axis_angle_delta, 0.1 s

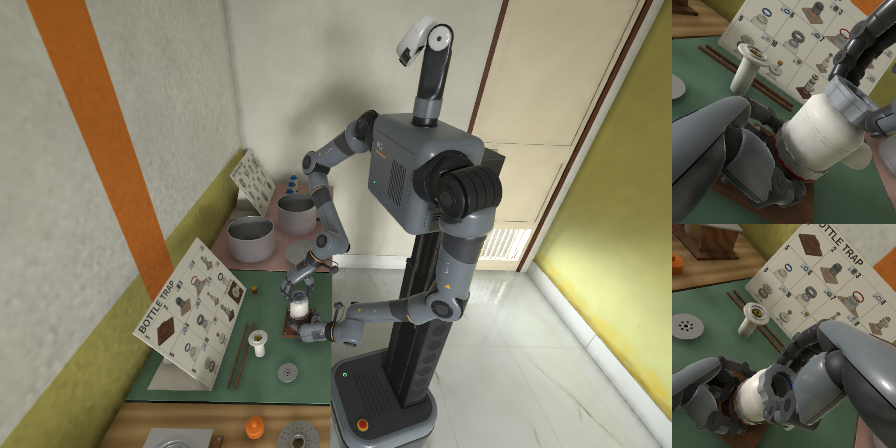R 367 -73 153, 0 1 -100, 100 -2 0, 47, tips 16 14 124, 26 77 125, 6 79 125, -14 43 56. L 365 -67 42, 15 -92 -37, -97 -21 12, 36, tips 16 -12 123, 27 -83 125, 6 -45 64, -14 -43 57. Base. Camera 501 663 930, -28 -79 -54, -95 30 4

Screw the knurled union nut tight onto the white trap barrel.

right position: 0.0 0.0 0.0; rotation: 0.01 0.05 -1.00 0.9; gripper: 3.2; thumb: 0.8 3.2 -0.8; index: -0.1 -1.6 -0.3; middle: 0.0 -1.8 -0.5; ring: 0.0 0.0 0.0
left position: 0.1 0.0 0.0; rotation: 0.01 -0.09 1.00 0.7; gripper: 3.7; thumb: 0.0 0.0 0.0; index: 0.0 0.0 0.0; middle: 0.0 0.1 0.1; ring: 0.0 0.0 0.0
base: 0.0 0.0 0.0
